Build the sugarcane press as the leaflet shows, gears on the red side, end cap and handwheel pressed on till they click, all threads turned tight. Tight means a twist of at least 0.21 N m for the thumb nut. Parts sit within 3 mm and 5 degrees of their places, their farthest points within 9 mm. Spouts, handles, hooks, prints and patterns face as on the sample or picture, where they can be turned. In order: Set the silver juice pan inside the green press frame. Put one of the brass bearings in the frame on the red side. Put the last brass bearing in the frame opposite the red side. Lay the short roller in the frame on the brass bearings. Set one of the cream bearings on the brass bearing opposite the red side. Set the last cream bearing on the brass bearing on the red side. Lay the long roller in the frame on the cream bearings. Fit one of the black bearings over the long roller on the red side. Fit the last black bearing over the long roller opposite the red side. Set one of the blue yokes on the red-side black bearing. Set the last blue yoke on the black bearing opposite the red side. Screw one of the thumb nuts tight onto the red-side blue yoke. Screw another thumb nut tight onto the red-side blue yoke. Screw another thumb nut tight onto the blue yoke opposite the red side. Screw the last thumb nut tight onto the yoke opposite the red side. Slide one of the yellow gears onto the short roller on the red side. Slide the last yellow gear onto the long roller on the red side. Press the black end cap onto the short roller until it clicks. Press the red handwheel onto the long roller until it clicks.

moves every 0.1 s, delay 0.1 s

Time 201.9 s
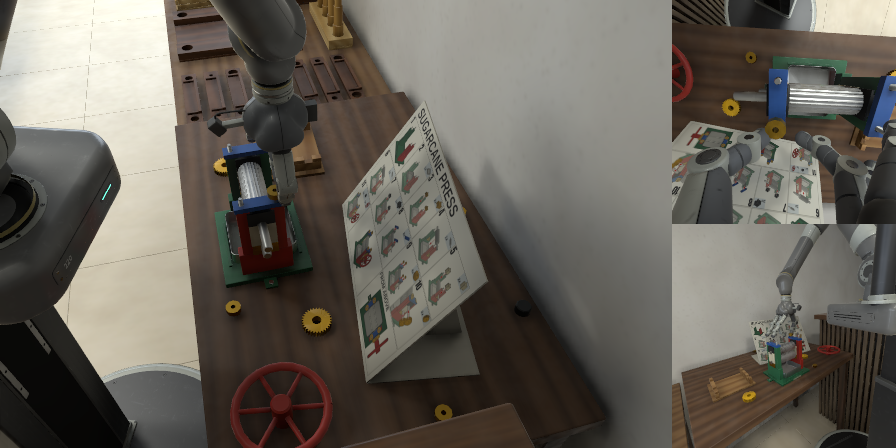C547 R476660422500600500474500596033t500469676i530624657m500525678r470619662e444513369

R481500507t500504499r500503497
R496500486t500506499r500506494
R510500465t500506499r500507494
R513500477t500503499
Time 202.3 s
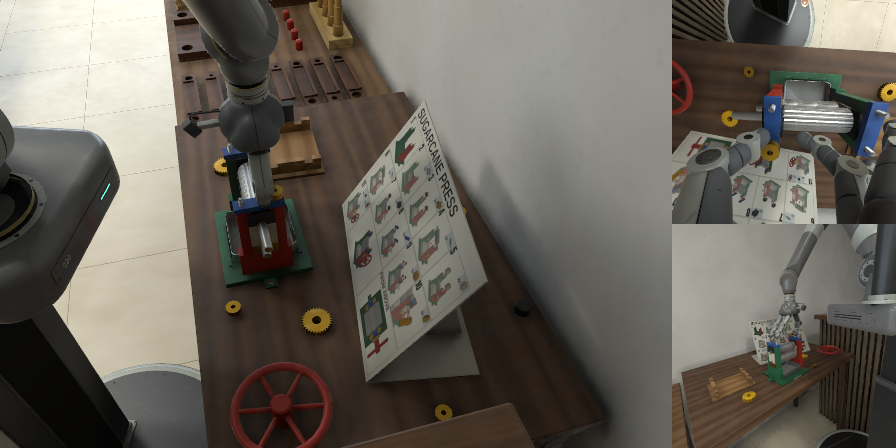C547 R468660420500600500474500597033t500470676i530624657m500526678r470617663e439511369

R511500502t500500499
R516501513t500499500r500504496
R520501510m500497499
R514500502m500496499
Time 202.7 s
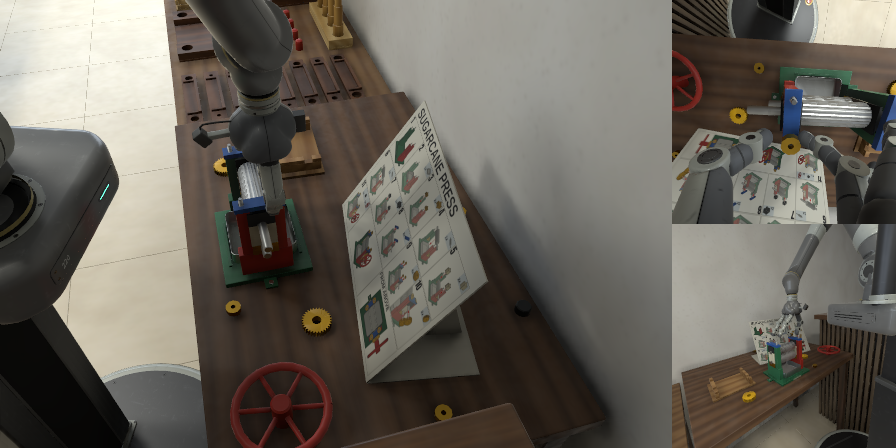C547 R474660417499600500474499596034t500472675i530624657m500529679r470623659e442512367

Rm500495499r500504496
Rm500494499
Rm500493498
R502500499
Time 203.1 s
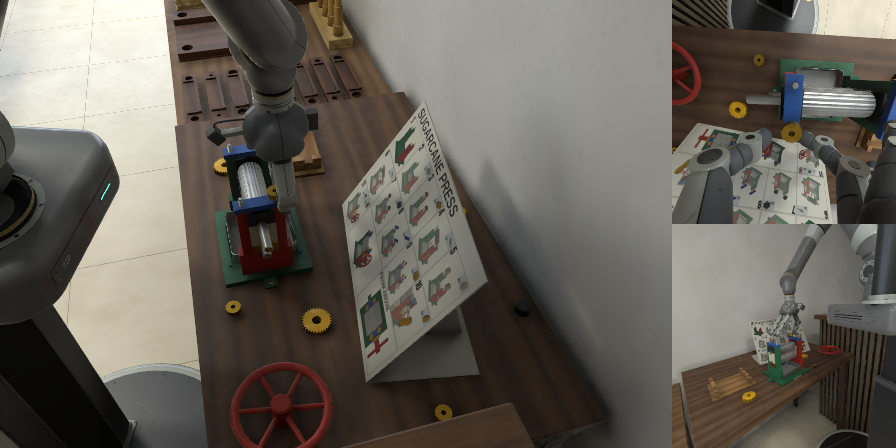C547 R477660418499600500474500597034t500472676i530624657m500529679r470621660e444513367

R507499495m500493498
R511499495e505504493
R505500516m500492498
R494500535
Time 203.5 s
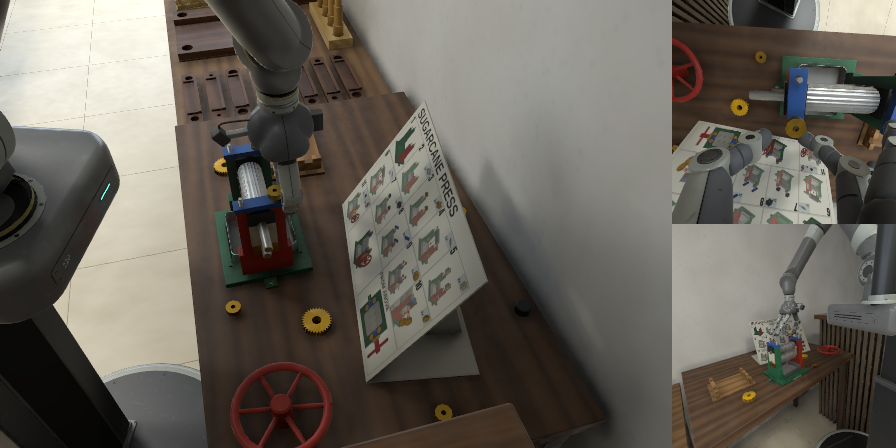C547 R480660417500600500474500597033t500472676i530624657m500528678r470621660e445514365

R489500523m500499500
R488500497i500501499m500503501
R482500484m500504501
R475500488
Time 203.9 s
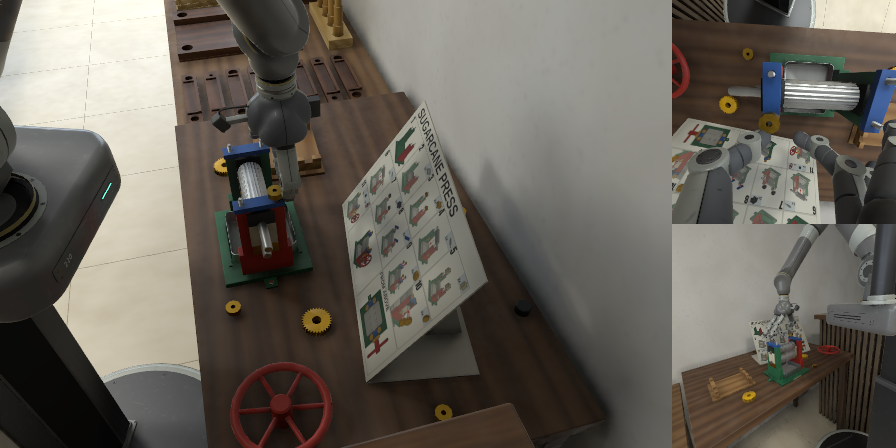C547 R478660424500600500474500596030t500470676i530624657m500523677r470621660e445515369

R474500502
R481500507t500504499
R496500486t500506499
R510500465t500506498
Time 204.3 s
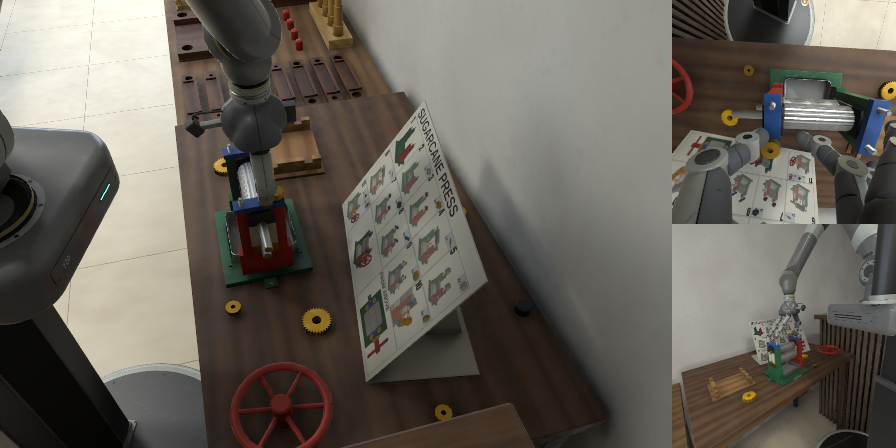C547 R468660423500600500474500597035t500467677i530625657m500526678r470621660e441512370

R514500477t500503499
R511500502t500499500
R516500513t500499501
R522500509
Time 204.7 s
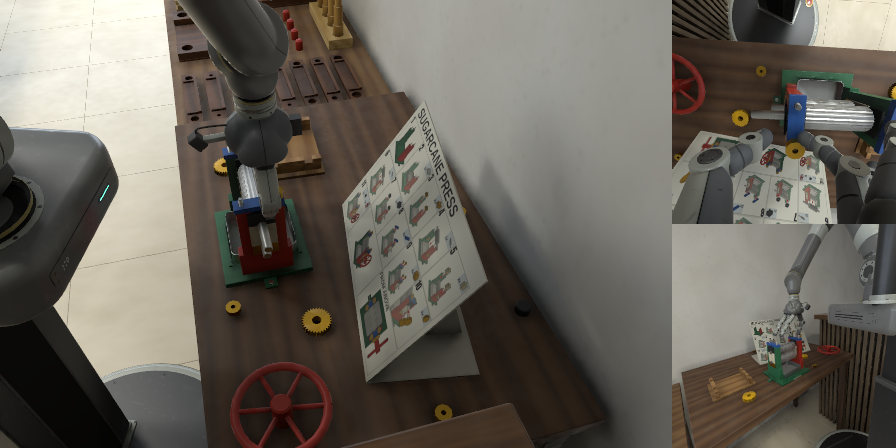C547 R472660415499600501474499596033t500473675i530625657m500529678r470621660e440512366

R521500498m500496499
R516500495m500495499
R505500516m500494499
R494500537m500493499
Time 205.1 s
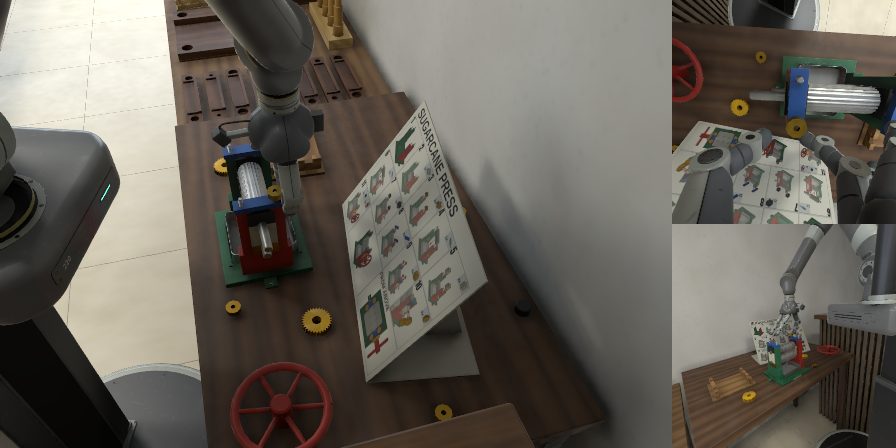C547 R480660417499600500474499597036t500471676i530625657m500530679r470621660e445514365

R489500523m500498500
R488500496m500501500
R482499484t500501499
R475500489
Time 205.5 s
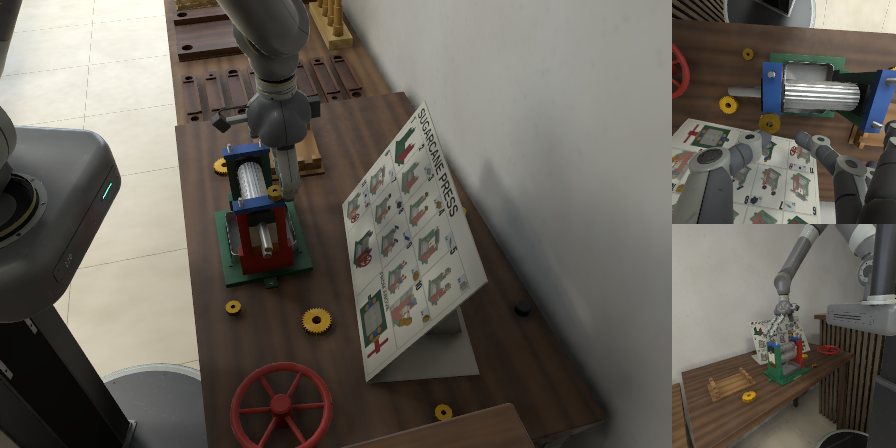C547 R478660424500600500474500596031t500470677i530625656m500525678r470621660e445515370

R475500502
R481500507t500504499
R496500486t500506498
R509500465t500507498
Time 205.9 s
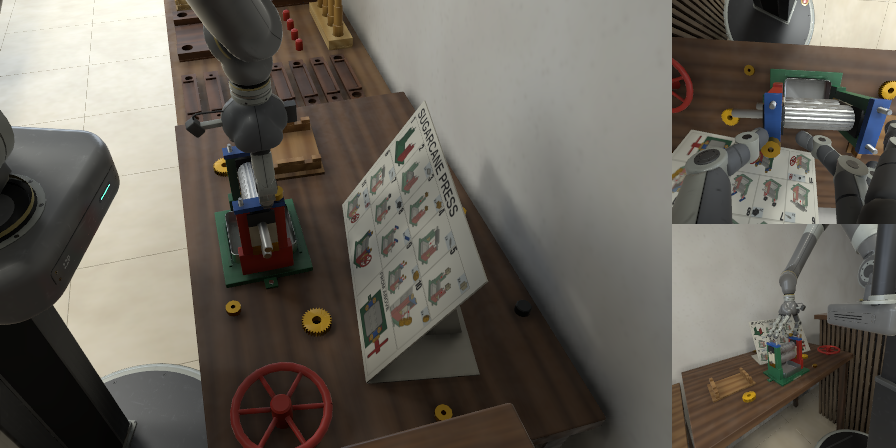C547 R468660423500600500474500597036t500467677i530625656m500526678r470621660e440512370

R513500477t500503499
R511500502t500500501
R516500513t500499501
R522500509
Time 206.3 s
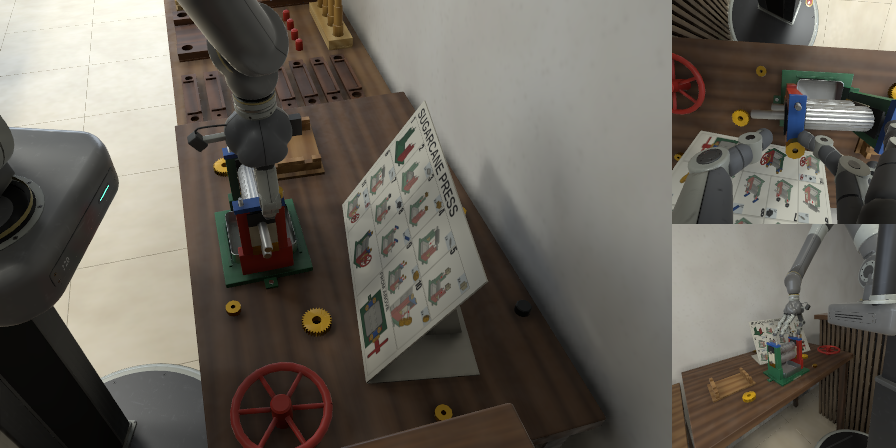C547 R472660415499600501474499596033t500472675i530625656m500529678r470621660e440511366

R521500497m500496499
R517500495
R505500517m500493499
R494500537m500493499
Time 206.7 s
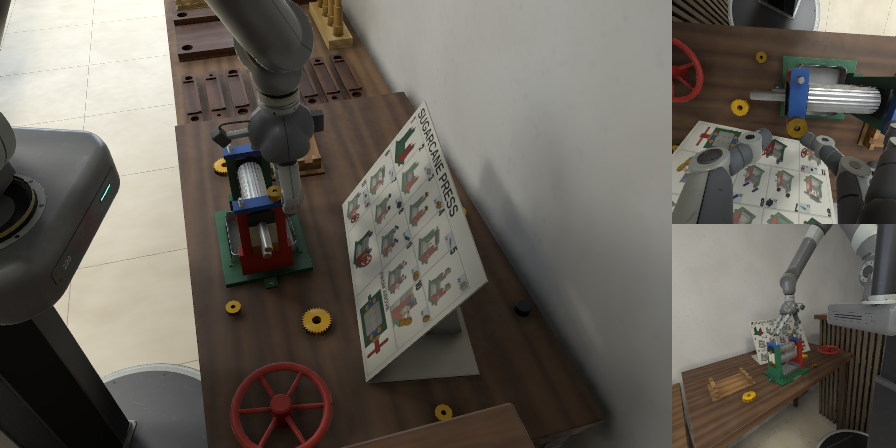C547 R480660416499600500474499596035t500471676i530625656m500530679r470621660e445514365

R489500523m500498500
R488499496m500501500
R482499484m500502500
R474500488
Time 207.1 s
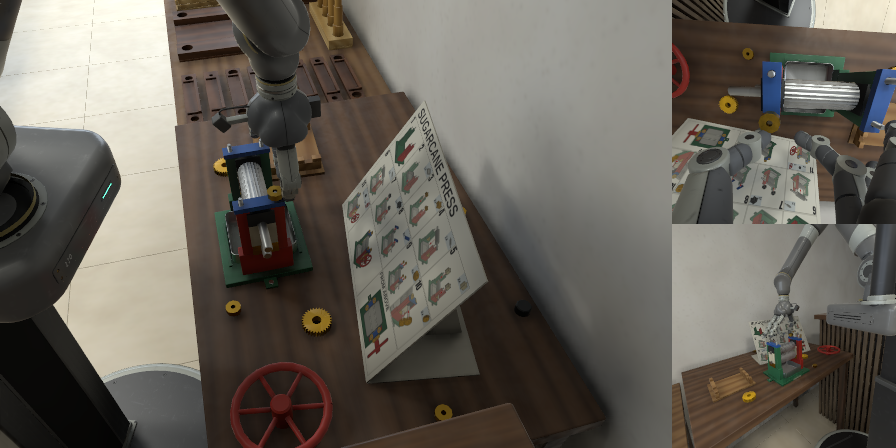C547 R478660424500600500474500596031t500470676i530625656m500524678r470621660e445514370

R474500502t500503499e491494501
R481500507t500504499
R497500486t500506498
R510500466t500506498
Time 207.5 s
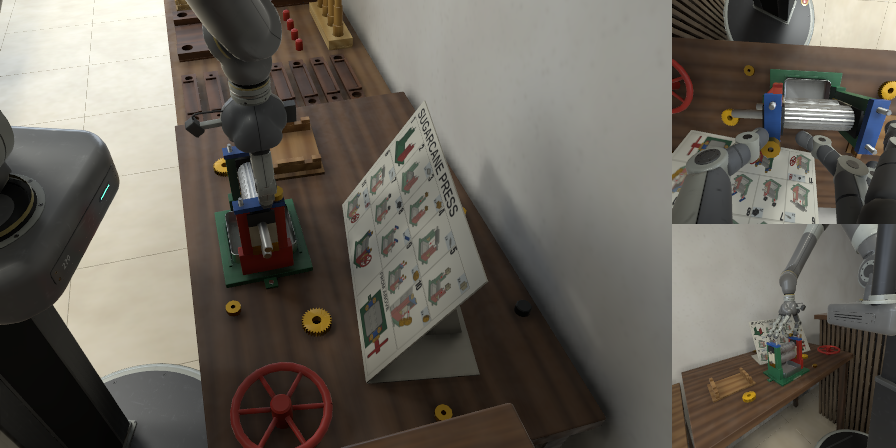C547 R468660423500600500474500597035t500467677i530625656m500526678r470621660e441512370

R513500477t500503499
R511500501t500500501
R516500512t500499501
R521500510
